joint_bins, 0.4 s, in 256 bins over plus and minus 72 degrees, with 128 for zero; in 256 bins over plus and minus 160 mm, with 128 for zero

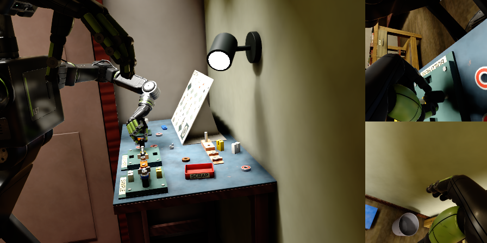R joints 130 75 -88 82 -90 95 -173, 442 -487 417, -1 0 -100, 100 0 -1, 96, tips 15 -12 123, 21 106 124, 4 106 125, -13 107 122, -28 104 102. L joints 71 77 -89 108 129 -72 -139, 337 260 63, 28 -42 -87, 83 56 0, 8, tips 15 -30 124, 16 -60 126, 7 -44 66, -10 -41 59, -21 -41 54. Torso joints 443. Base. Camera 613 -960 459, -8 96 -26, 99 6 -8

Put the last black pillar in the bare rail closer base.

128 128 128 128 128 128 128 255 128 128 128 128 128 128 128 128 128 128 128 128 128 128 128 126 127 127 127 127 130 126 0 128 128 128 128 128 128 128 128 128 128 128 128 128 128 128 128 128 128 128
